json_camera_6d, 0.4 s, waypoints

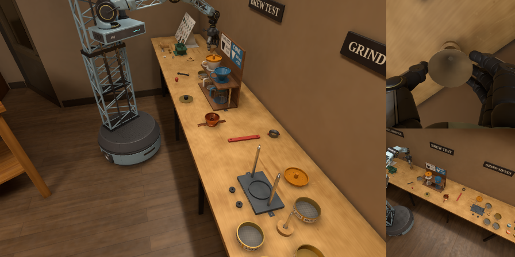R 177 -779 2218, 0 78 63, 50 -54 67, 80, tips 0 -56 176, 30 45 178, 0 47 178, -30 46 178. Base. Camera 1738, 0 -77 -63
{"arm": {"position": [0.177, -0.779, 2.218], "rotation": [-0.864, -0.320, 0.389, 0.504, -0.543, 0.671], "gripper": 0.080, "thumb": [0.000, -0.056, 0.176], "index": [0.030, 0.045, 0.178], "middle": [0.000, 0.047, 0.178], "ring": [-0.030, 0.046, 0.178]}, "base": [0.000, 0.000, 0.000]}

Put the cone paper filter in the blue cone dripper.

{"arm": {"position": [0.174, -0.770, 2.184], "rotation": [-0.864, -0.320, 0.389, 0.504, -0.544, 0.671], "gripper": 0.065, "thumb": [0.000, -0.055, 0.176], "index": [0.030, 0.046, 0.178], "middle": [0.000, 0.044, 0.178], "ring": [-0.030, 0.045, 0.178]}, "base": [0.000, 0.000, 0.000]}
